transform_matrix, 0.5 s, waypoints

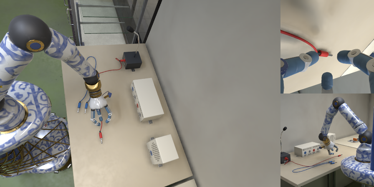R 436 -170 63, -3 -70 -71, -3 -71 70, 33, tips 0 -23 147, 22 13 146, -22 12 147. Base. Camera 323 -380 903, 40 29 -87, 86 -44 25
matrix: 0.999 -0.032 -0.033 0.436 -0.046 -0.711 -0.702 -0.170 -0.001 0.703 -0.711 0.063; gripper: 0.033; thumb: 0.000 -0.023 0.147; index: 0.022 0.013 0.146; middle: -0.022 0.012 0.147
base: 0.000 0.000 0.000

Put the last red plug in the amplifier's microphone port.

matrix: 0.983 -0.130 -0.132 0.416 -0.185 -0.702 -0.688 -0.205 -0.003 0.700 -0.714 0.058; gripper: 0.032; thumb: 0.000 -0.022 0.147; index: 0.021 0.013 0.146; middle: -0.021 0.013 0.147
